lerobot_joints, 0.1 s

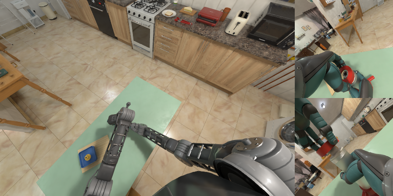R joints 4 -8 -23 52 140 -26 -68, 478 112 920, 19 96 -19, 98 -19 0, 0, tips 16 41 121, 21 59 121, 4 49 122, -12 56 118. L joints 19 3 -47 91 -21 -111 96, 470 72 1019, -2 1 -100, -50 -86 0, 51, tips 15 -14 124, 25 -80 125, 6 -80 125, -10 -43 56. Torso joints 596. Base. Camera 214 -32 1740, 38 -23 -90, -51 -86 0
{"right_j1.pos": 3.6, "right_j2.pos": -7.8, "right_j3.pos": -23.4, "right_j4.pos": 52.1, "right_j5.pos": 139.9, "right_j6.pos": -25.9, "right_j7.pos": -68.3, "right_grip.pos": 0, "right_thumb_x.pos": 15.8, "right_thumb_y.pos": 40.9, "right_thumb_z.pos": 121.3, "right_index_x.pos": 21.5, "right_index_y.pos": 58.5, "right_index_z.pos": 121.2, "right_middle_x.pos": 4.2, "right_middle_y.pos": 48.9, "right_middle_z.pos": 122.5, "right_ring_x.pos": -12.3, "right_ring_y.pos": 55.7, "right_ring_z.pos": 118.3, "left_j1.pos": 19.4, "left_j2.pos": 3.0, "left_j3.pos": -46.9, "left_j4.pos": 91.0, "left_j5.pos": -21.2, "left_j6.pos": -111.3, "left_j7.pos": 96.5, "left_grip.pos": 53, "left_thumb_x.pos": 15.0, "left_thumb_y.pos": -13.8, "left_thumb_z.pos": 124.4, "left_index_x.pos": 24.8, "left_index_y.pos": -79.8, "left_index_z.pos": 125.4, "left_middle_x.pos": 6.5, "left_middle_y.pos": -79.8, "left_middle_z.pos": 125.1, "left_ring_x.pos": -9.8, "left_ring_y.pos": -42.8, "left_ring_z.pos": 55.7, "t1.pos": 596.0, "forward.pos": 0.0, "left.pos": 0.0, "turn_left.pos": 0.0}

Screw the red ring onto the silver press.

{"right_j1.pos": 3.5, "right_j2.pos": -7.8, "right_j3.pos": -23.5, "right_j4.pos": 52.3, "right_j5.pos": 139.8, "right_j6.pos": -25.6, "right_j7.pos": -68.3, "right_grip.pos": 0, "right_thumb_x.pos": 16.9, "right_thumb_y.pos": 63.4, "right_thumb_z.pos": 111.8, "right_index_x.pos": 20.5, "right_index_y.pos": 51.5, "right_index_z.pos": 120.0, "right_middle_x.pos": 4.6, "right_middle_y.pos": 43.5, "right_middle_z.pos": 120.0, "right_ring_x.pos": -11.4, "right_ring_y.pos": 52.7, "right_ring_z.pos": 117.7, "left_j1.pos": 19.4, "left_j2.pos": 3.0, "left_j3.pos": -46.8, "left_j4.pos": 90.8, "left_j5.pos": -21.2, "left_j6.pos": -111.0, "left_j7.pos": 96.5, "left_grip.pos": 38, "left_thumb_x.pos": 18.8, "left_thumb_y.pos": -53.2, "left_thumb_z.pos": 112.8, "left_index_x.pos": 22.0, "left_index_y.pos": -57.5, "left_index_z.pos": 120.8, "left_middle_x.pos": 6.1, "left_middle_y.pos": -59.8, "left_middle_z.pos": 119.2, "left_ring_x.pos": -9.8, "left_ring_y.pos": -42.8, "left_ring_z.pos": 55.6, "t1.pos": 596.0, "forward.pos": 0.0, "left.pos": 0.0, "turn_left.pos": 0.0}
